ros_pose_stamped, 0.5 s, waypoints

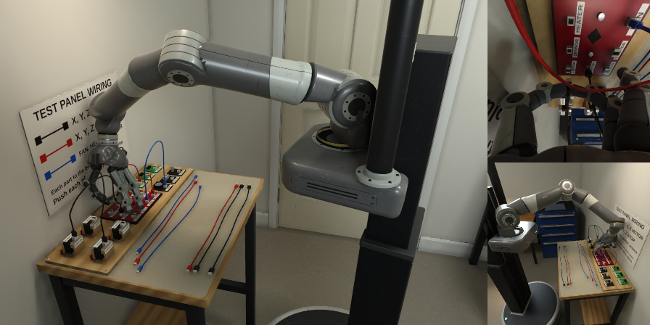R 686 235 65, -11 33 -94, -97 -23 4, 5, tips 0 -16 159, 30 95 176, 0 12 160, -30 94 176. Base. Camera -155 898 694, 43 -78 -45, -88 -48 -1
pose: {position: {x: 0.6856, y: 0.2354, z: 0.0652}, orientation: {x: -0.769, y: 0.614, z: 0.149, w: 0.096}}
gripper: {position: 0.0047}
thumb: {thumb_x: 0.0000, thumb_y: -0.0158, thumb_z: 0.1585}
index: {index_x: 0.0303, index_y: 0.0950, index_z: 0.1760}
middle: {middle_x: 0.0000, middle_y: 0.0122, middle_z: 0.1604}
ring: {ring_x: -0.0303, ring_y: 0.0945, ring_z: 0.1763}
base: {forward: 0.0000, left: 0.0000, turn_left: 0.000}

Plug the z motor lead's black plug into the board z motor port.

pose: {position: {x: 0.6850, y: 0.2354, z: 0.0622}, orientation: {x: -0.768, y: 0.615, z: 0.150, w: 0.099}}
gripper: {position: 0.0000}
thumb: {thumb_x: 0.0000, thumb_y: -0.0058, thumb_z: 0.1526}
index: {index_x: 0.0303, index_y: 0.0944, index_z: 0.1769}
middle: {middle_x: 0.0000, middle_y: -0.0028, middle_z: 0.1515}
ring: {ring_x: -0.0303, ring_y: 0.0939, ring_z: 0.1764}
